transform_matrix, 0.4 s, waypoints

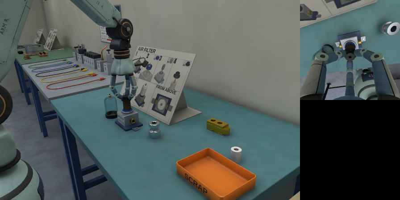R 416 98 129, 0 1 -100, -68 -73 -1, 25, tips 0 -20 145, 19 10 145, -18 10 145. Base. Camera 19 -712 439, 50 79 -35, 83 -55 -6
matrix: 0.735 -0.678 0.003 0.416 -0.678 -0.735 0.007 0.098 -0.003 -0.007 -1.000 0.129; gripper: 0.025; thumb: 0.000 -0.020 0.145; index: 0.019 0.010 0.145; middle: -0.018 0.010 0.145
base: 0.000 0.000 0.000

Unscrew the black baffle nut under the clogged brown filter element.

matrix: 0.784 -0.621 0.002 0.416 -0.621 -0.784 0.007 0.098 -0.003 -0.007 -1.000 0.129; gripper: 0.024; thumb: 0.000 -0.022 0.146; index: 0.017 0.010 0.146; middle: -0.016 0.010 0.146
